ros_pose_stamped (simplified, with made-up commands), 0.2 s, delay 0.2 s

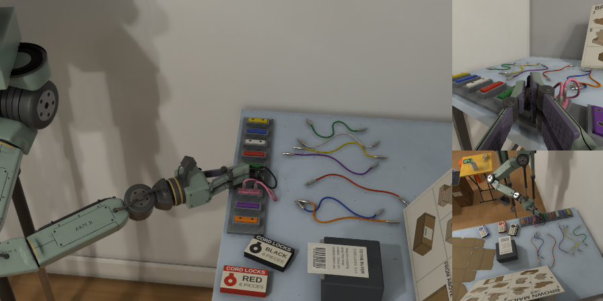R 691 -82 45, 95 31 1, 31 -95 0, 6. Base. Camera 547 -1162 1015, 8 76 -64, 99 -10 0
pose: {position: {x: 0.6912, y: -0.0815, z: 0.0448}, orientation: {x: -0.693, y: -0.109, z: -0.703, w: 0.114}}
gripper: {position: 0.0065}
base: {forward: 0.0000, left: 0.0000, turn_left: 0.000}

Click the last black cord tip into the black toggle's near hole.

pose: {position: {x: 0.6920, y: -0.0814, z: 0.0437}, orientation: {x: -0.699, y: -0.108, z: -0.697, w: 0.115}}
gripper: {position: 0.0197}
base: {forward: 0.0000, left: -0.0002, turn_left: 0.000}
